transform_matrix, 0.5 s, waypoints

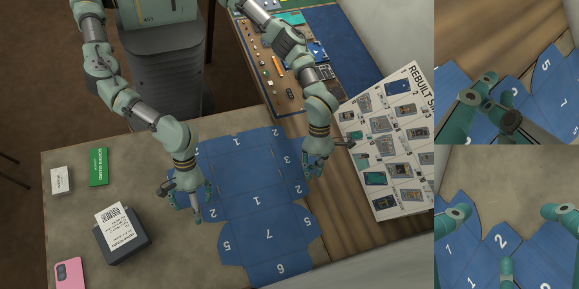R 787 -53 910, 62 -1 -79, -79 0 -62, 88, tips 0 -52 147, 45 26 146, -45 26 146. L 789 350 910, 61 0 -79, 79 -1 61, 32, tips 0 -32 131, 14 -13 155, -19 -10 156. Base. Camera 963 -97 1769, -38 18 -91, 28 96 7
right matrix: -0.006 -0.787 0.617 0.787 -1.000 0.002 -0.007 -0.053 0.004 -0.617 -0.787 0.910; gripper: 0.088; thumb: 0.000 -0.052 0.147; index: 0.045 0.026 0.146; middle: -0.045 0.026 0.146
left matrix: 0.007 0.789 0.614 0.789 1.000 -0.005 -0.004 0.350 0.000 0.614 -0.789 0.910; gripper: 0.032; thumb: 0.000 -0.032 0.131; index: 0.014 -0.013 0.155; middle: -0.019 -0.010 0.156
base: 0.000 0.000 0.000

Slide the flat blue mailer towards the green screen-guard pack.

right middle: -0.046 0.026 0.146
left matrix: 0.006 0.790 0.613 0.789 1.000 -0.005 -0.004 0.350 0.000 0.613 -0.790 0.910; gripper: 0.005; thumb: 0.000 0.000 0.147; index: 0.015 -0.009 0.109; middle: -0.014 -0.008 0.111
